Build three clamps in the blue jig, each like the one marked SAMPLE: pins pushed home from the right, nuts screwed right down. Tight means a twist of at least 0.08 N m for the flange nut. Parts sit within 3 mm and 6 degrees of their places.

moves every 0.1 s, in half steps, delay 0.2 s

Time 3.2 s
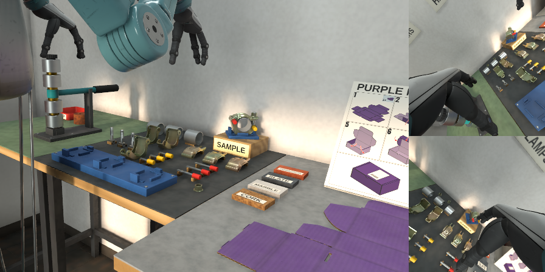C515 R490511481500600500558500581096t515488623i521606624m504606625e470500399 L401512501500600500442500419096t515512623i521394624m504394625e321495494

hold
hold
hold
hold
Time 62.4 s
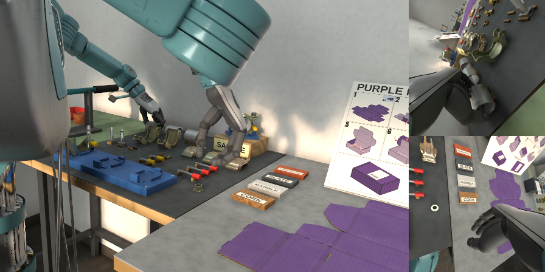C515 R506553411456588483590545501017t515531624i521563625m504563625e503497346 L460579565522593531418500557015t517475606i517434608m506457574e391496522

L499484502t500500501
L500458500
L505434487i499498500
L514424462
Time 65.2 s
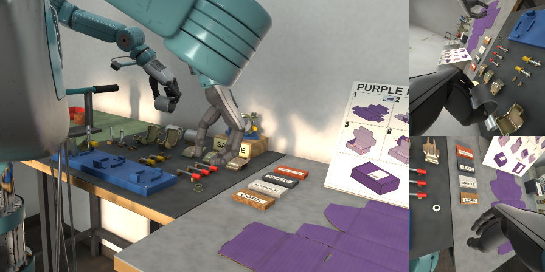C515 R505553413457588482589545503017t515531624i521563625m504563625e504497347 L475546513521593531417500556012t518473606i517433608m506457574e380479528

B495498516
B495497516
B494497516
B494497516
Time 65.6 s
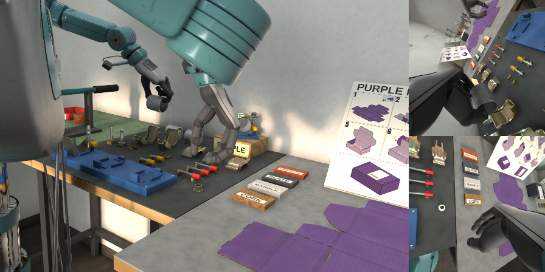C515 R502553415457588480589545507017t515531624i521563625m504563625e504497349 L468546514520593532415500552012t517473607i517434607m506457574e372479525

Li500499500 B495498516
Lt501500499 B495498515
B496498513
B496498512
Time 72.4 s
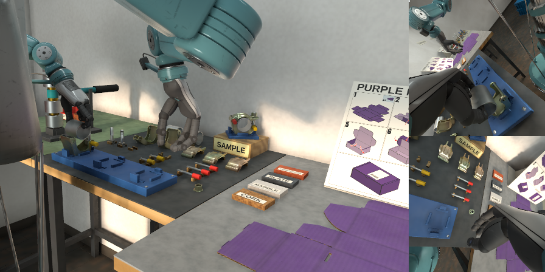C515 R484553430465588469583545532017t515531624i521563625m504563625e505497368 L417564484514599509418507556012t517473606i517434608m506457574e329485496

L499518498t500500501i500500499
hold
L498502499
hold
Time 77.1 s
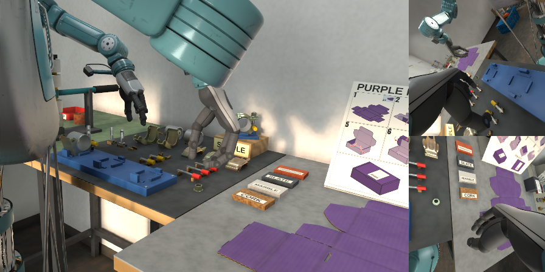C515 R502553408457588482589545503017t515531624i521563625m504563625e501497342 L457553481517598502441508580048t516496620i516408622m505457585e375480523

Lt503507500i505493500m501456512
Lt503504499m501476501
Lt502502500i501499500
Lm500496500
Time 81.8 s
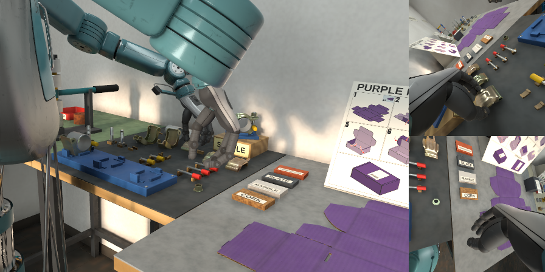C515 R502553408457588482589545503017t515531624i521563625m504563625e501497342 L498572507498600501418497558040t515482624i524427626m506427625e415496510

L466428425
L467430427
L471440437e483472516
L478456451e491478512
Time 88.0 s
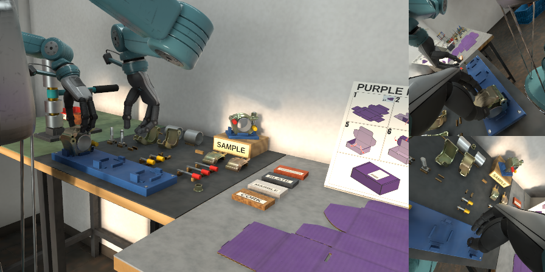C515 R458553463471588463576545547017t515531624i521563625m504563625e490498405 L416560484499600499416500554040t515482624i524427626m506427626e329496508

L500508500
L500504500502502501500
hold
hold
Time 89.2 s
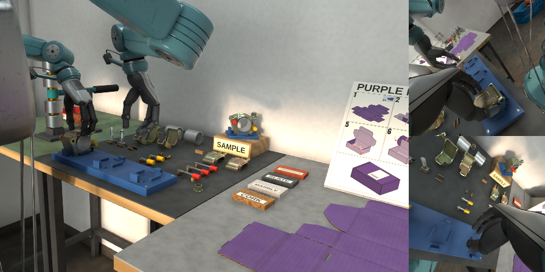C515 R459553463471588463576545547025t515527624i521567625m504567625e490498405 L416562484499600500417499556044t515484625i524425626m506425626e329497508

Lt500503500
hold
R504502501 L500498500
R526508503507498498500 L500484500
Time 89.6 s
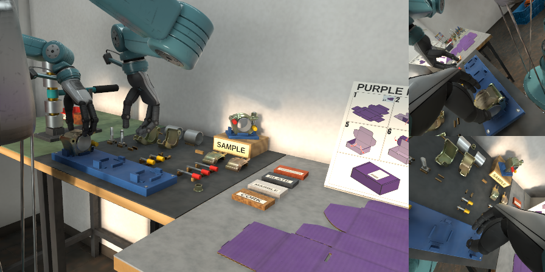C515 R459553463471588463576545547025t515527624i521567625m504567625e490498405 L416562484499600500417499556056t515489625i524418626m506418626e329497508

R553518503514498493500 L500470500
R578526504521496491500 L500468500
R594532506525496490500 L500474500
R602536506526496488500 L500486500
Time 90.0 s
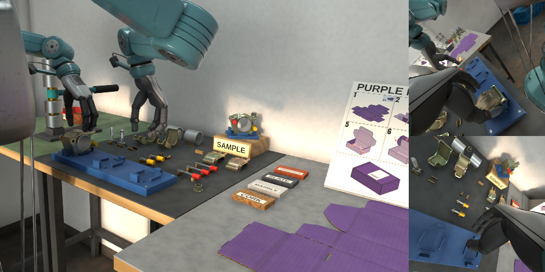C515 R464555464473591467577541550025t515527624i521567625m504567625e492497402 L416559484499600500417499555056t515489625i524418626m506418626e329496508

R604536506528496487500 L500494500
R604536506528496487500
R604536506528496487500e512496454
R601536508528496489500e510498463
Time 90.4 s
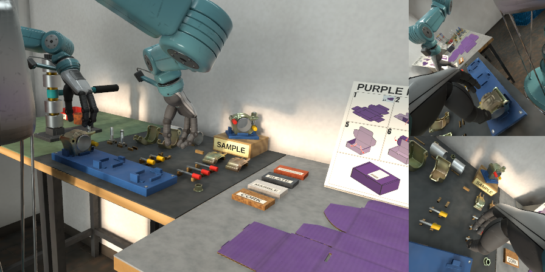C515 R488564466483598486578522559025t515527624i521567625m504567625e497497390 L416555484498600500417499555056t515489625i524418626m506418626e329494509

R595534508526496488500e504504470
R575528505521496491500
R553520503514498493500
R529510501509498496500
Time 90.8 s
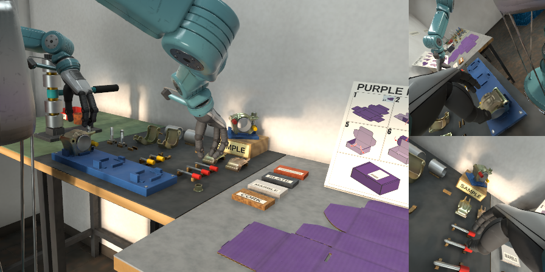C515 R509571468491600504577504564025t515527624i521567625m504567625e499497382 L416555484498600500417499556056t515489625i524418626m506418626e329494509

hold
R502500501
hold
hold
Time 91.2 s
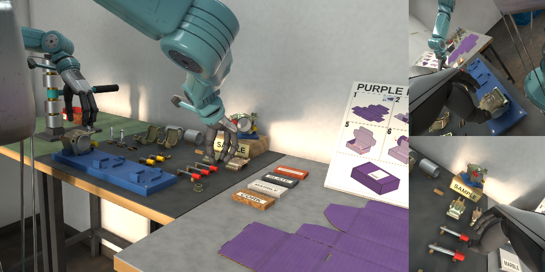C515 R514573469493599509576499565025t515527624i521567625m504567625e499498380 L416555484498600500417499556056t515489625i524418626m506418626e329494509

R495516503500502500500
R494532507
R495538505
R497530503
R498518501
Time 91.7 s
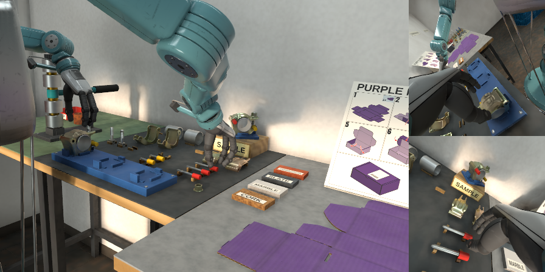C515 R514576469493599509576499565025t515527624i521567625m504567625e497500381 L416555484498600500417499555056t515489625i524418626m506418626e329494509

hold
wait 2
Rt500504501i501497501m500497501
hold
Rt500504500i501497500
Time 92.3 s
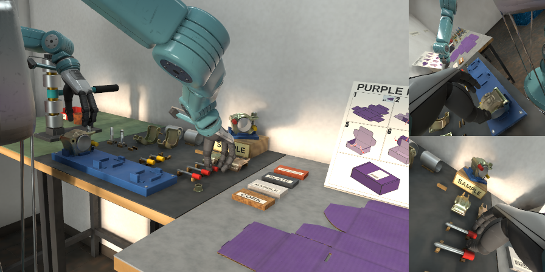C515 R513580470494599509576499564025t515527624i521567625m504567625e496502383 L416555484498600500417499556056t515489625i524418626m506418626e329494509

Rt501507500i500496500m500497501
Rt500509499i500496500m500496500
Ri500496500m500496500
Ri500495499m500495499
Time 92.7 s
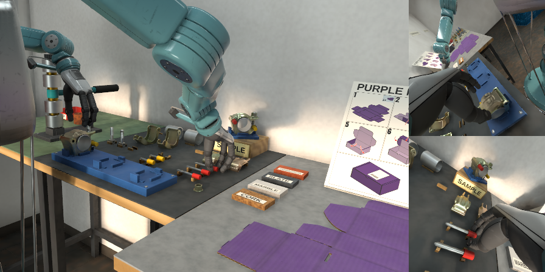C515 R513580470494599509576499564018t515530625i522563626m504564626e496502383 L416555484498600500417499556056t515489625i524418626m506418626e329494509

Ri499493498m500495499
Rt502502499m500495498
Ri499495498m501495498
Ri500496499m501496499
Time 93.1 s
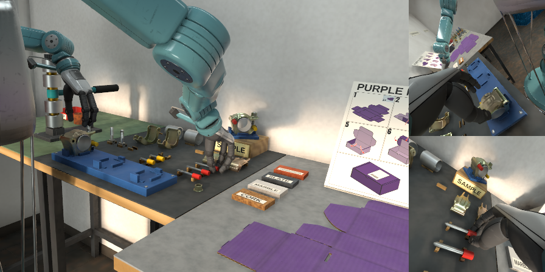C515 R513580470494599509576499564008t513536625i522560626m504558626e496502383 L416555484498600500417499556056t515489625i524418626m506418626e329494509

hold
Ri500497499m500497499
R498486499m500497499 L498500501496494493500t500494500i500504500m500506500
R498462501m499496498 L493502502489484479500
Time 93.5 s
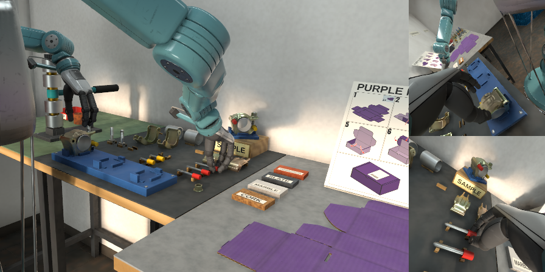C515 R513580470494599509576499564006t513535624i522559626m505553624e496502383 L416555484498600500417499556056t515489625i524418626m506418626e329494509

R480448499498500501500 L487502503483474463500i500505499m500506499
R445450496493500502500e512480493 L483504502480466451500t500495499i500506499m500506499
R417462495493500504500m501502501e506488500 L483504504481464454500t500496500i500506500m500506500
R404472494490500506500m500503501 L487504503485472463500t500496500m500505500
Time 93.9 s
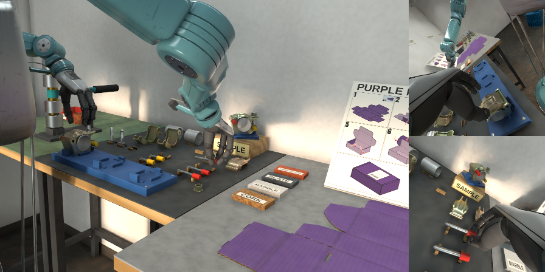C515 R512574470493599509576500564004t514535624i522558625m504550623e498500381 L416556484513599493412515546046t515484625i524422626m506423626e320496506

R399478492490498508500m501502501 L493502502490482477500t500496500i500504500m500505500
R397480492490498508500m500502501 L497502503t500496500i500505500m500505500
R398480494490498506500m500501500 Lt500495500i500505500m500505500
R398480494490500506500 Lt500495500i500505500m500505500
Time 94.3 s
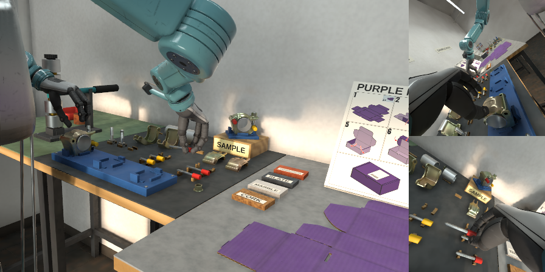C515 R492567468490599503576506565005t514535624i522558625m504552623e498499382 L414556485541590488413543525035t515479625i524428626m506430625e306499500

R396480494490500508500e482514537 Lt500495500i500505500m500505500
R397480492492498508500e479514540 Lt500495500i500505500m500505500
R398480494492498506500e474516545 Lt500495500i500505500m500505500
R398480494490498506500 Lt500495500i500505500m500505500
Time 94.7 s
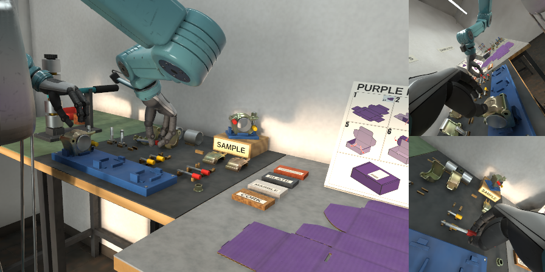C515 R470563466485599496575514564005t514535624i522559625m504553623e494503388 L414556485542590488413544524024t515474625i524434625m506436625e306500499

R396480494490498508500 Lt500495500i500505500m500505500
R396480494490500508500 Lt500495500i500505500
R408498495492500506500 Lt500495500
R429528494493498504500 Lt500496499i500503499m500502499
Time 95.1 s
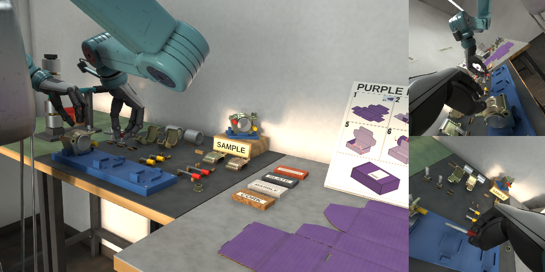C515 R448558464481598489574522564006t514535624i522559625m504553623e487507398 L414556485542590488413544524012t515468625i524440626m506442626e306500499

R455548497 Lt500498500i500501500m500500499
R482552499e484514500 Lm500499500
R496538499
Lm500500501
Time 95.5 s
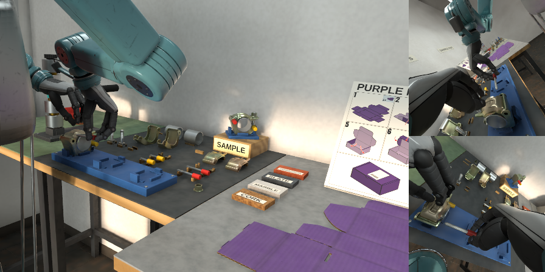C515 R432563463478596484573527563006t514535624i522559625m504553623e478512404 L414556485542590488413544524003t515463624i524444625m506445625e306500499

hold
R500500500
hold
L502502501
L502510501501500498500
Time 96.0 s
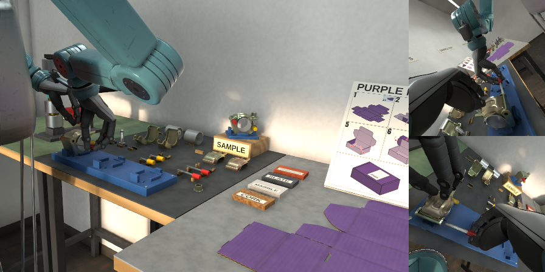C515 R432567463478596485573527563006t514535624i522559625m504553623e477513403 L414556485542590488413544524004t515463625i524444626m506444626e306500499

R500500500499500502500 L502518499
R500500500503502505500 L501522498
R501500498506502508500 L502520501502498501500
R500500500506502508500
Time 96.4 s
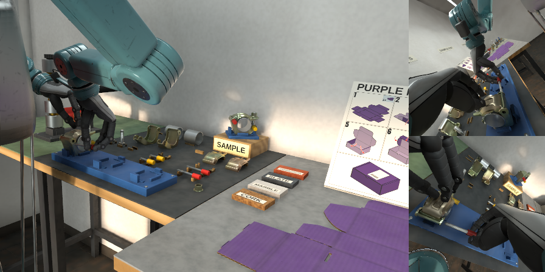C515 R432567463477596485572528563006t514535624i522559625m504553623e477513403 L414558485543590488414544524004t515463625i524444626m506444626e306501498

R497500503504500507500 Lt499504501
R495500505 Lt498506502
R493500504 Lt498508502
R492500506 Lt498509502
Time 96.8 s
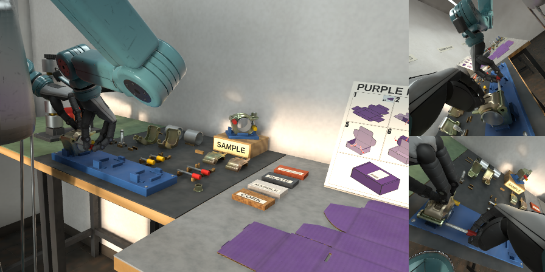C515 R431567463472595489571529564006t514535624i522559625m504553623e479514401 L414560485543590489413544523000t516457623i524444626m506444626e307502498

R492500506 Lt498510503
Lt497511503
Lt497511503
Lt497512503
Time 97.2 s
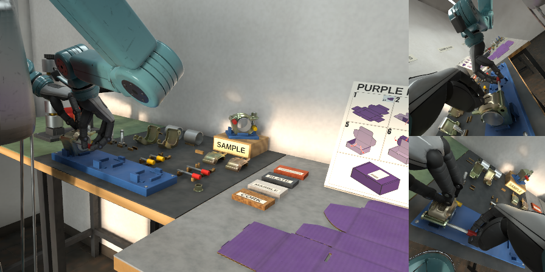C515 R430567464472595488571529564006t514535624i522559625m504553623e478514402 L414559485543590489413544523000t516458623i524444626m506444626e307502498

Lt497512503
Lt497513503
Rt501500500i499500500m500498502 Lt497514503
hold
Lt497515503
Rt501505499i500497499m500502500
Rt501509497i500494498m500501498 Lt496516503
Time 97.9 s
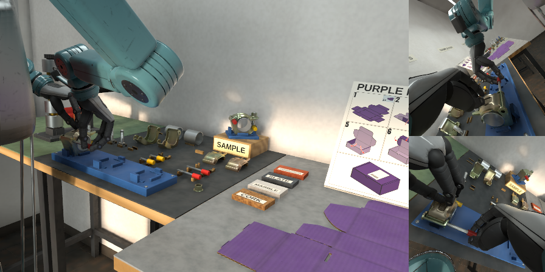C515 R430567464472595489571529564006t514534624i521559626m504552625e477514402 L415559485543590489414544523001t516459624i524444626m506444626e307502498

Rt501512497i500492498m500499498
R496500501t501509498i500494498 Lt496517503
R488500499t501506498 L498512501
R482498499 Lt496518502
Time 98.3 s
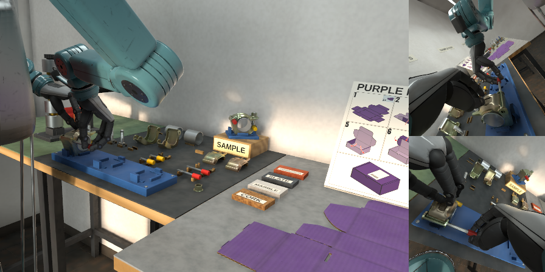C515 R430567464472595489571529564004t514537624i521559626m504553624e477514402 L415559485543590489414545523001t516460624i524444626m506444626e307502498

R480496505t501507498i499493498 L498514499t496518502
R481496510501500502500t502508498i499492498 L500514500
R480496513i499491497m501498499
R480498515t502508498i500490497m501497499
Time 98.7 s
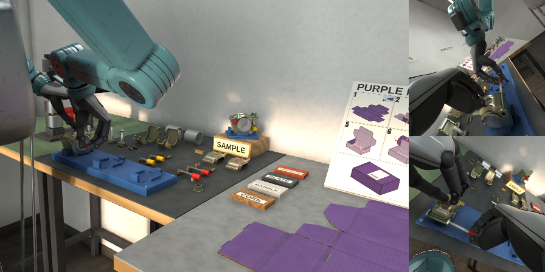C515 R427567464472595488572529563004t514537624i521560626m503553624e476515403 L415559484543590489414544523003t515462624i524444626m506444626e307502498

R480498513
R485498511
hold
R490498508
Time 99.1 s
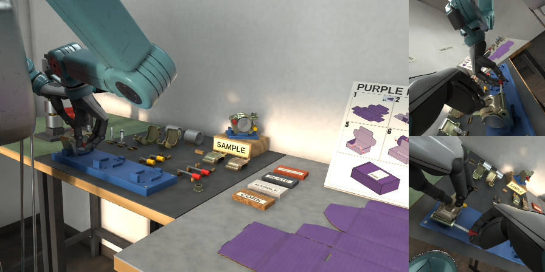C515 R425567465472595489572529563004t514538624i521560626m504553625e474515404 L415559485543590489413544523004t515464624i524444626m506444626e307502498

hold
Lt497515504
hold
R489496510
R484496514 Lt496515503
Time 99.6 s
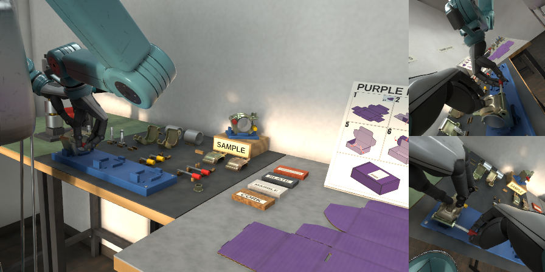C515 R425567465472595489572529563004t514538624i521560626m504553625e474515404 L415559485543590489413544523004t515463624i524444626m506444626e307502498

R476496521 Lt496515502
R469496523 L498518499
R465496524e478498529 Lt496515501
R462496525 L500516500
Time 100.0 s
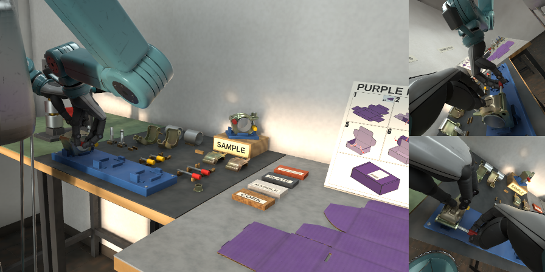C515 R423567467472595488572529563004t514538624i521560626m504553625e472515406 L415558484543590489413544523003t515462625i524444626m506444626e307502498

R462496525 L500516500
R465494522
R471494517t502509497i499491497 Lt496513502
R475496516 Lt497511502
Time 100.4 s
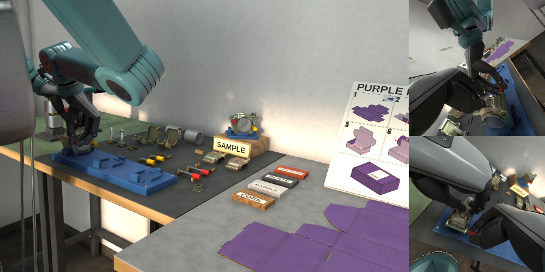C515 R419567470473595488572529563004t513538624i521560626m504554625e468515411 L415558484543590489413544523005t515464624i524444626m506444626e307502499

R482500512 L498520501
R490502508 L495520503t498511502
R495504505 Lt498511502
R497504505
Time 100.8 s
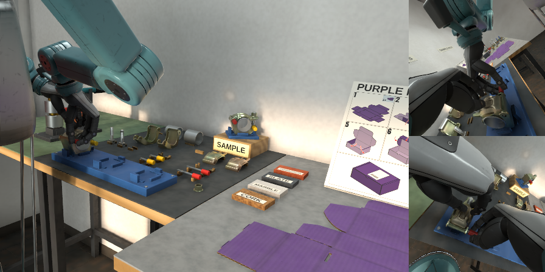C515 R418566470472595488572529563004t513538624i521560626m503554625e467515411 L415558484543590489413544524004t514463624i524444626m506444626e307501499

R497504505 Lt498513503
hold
hold
hold
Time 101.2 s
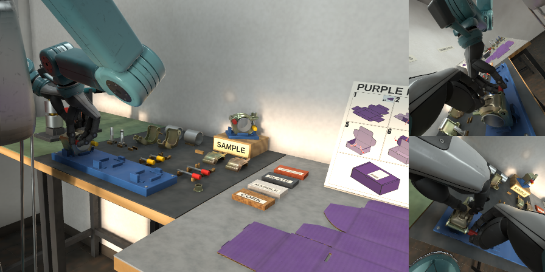C515 R419567470472595488572529563004t514538624i521560626m504553624e468516410 L415559485543590489414544523002t515461623i524444626m506444626e307502498

R490498508 Lt497515503
R487496509
R481494511 L498512499t497515503
R473494516 L501514498t497515503
R470492519 L503514497t498515503
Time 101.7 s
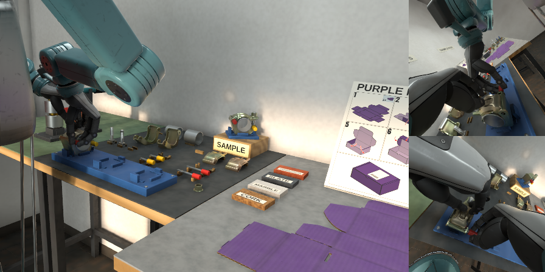C515 R419567470472595488572529563004t514538624i521560626m504554625e468516410 L415559485543590489414544523002t515461624i524444626m506444626e307502498

R470494519
R475494516
hold
R485498511 L496520501t499511503
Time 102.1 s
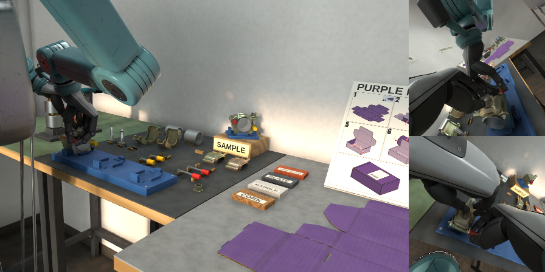C515 R417566471473595488573529563004t513539624i521561626m503554625e466516412 L415558484543590489413544524005t515464624i524444626m506444626e307502499

R492502506 L493520502
R499504504 Lt499511503
R501504502 Lt498513502
hold
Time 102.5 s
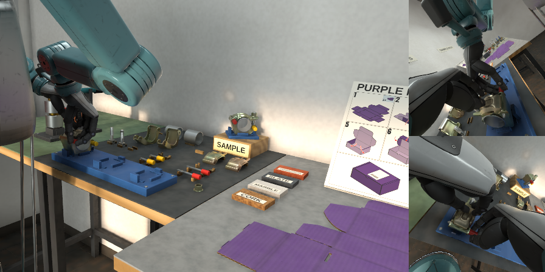C515 R417566471472595488572529563004t513539624i521561626m503554625e467516412 L415558485543590489413544524003t515462625i524444626m506444626e307502498

L496514501
Lt498516503
Lt498516503
Lt498517503
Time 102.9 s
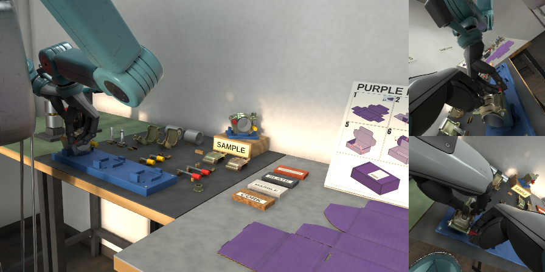C515 R418567471471595489572529564004t514538624i521560626m504553625e468516410 L415559485543590489414545523001t516460624i524444626m506444626e307502498

Rt501505499i500496499m500499500
Rt499500500i500499500m500499500 Lt497518503
Rt500499500i500501500m500501500
Rt500498500i500502500m500502500
Rt500498500i500502500m500503500 Lt497518503
Rt500497500i500503500m500504500
Rt501496500i500503499m500509500 Lt498519503
Rt501496500i500501499m501510501
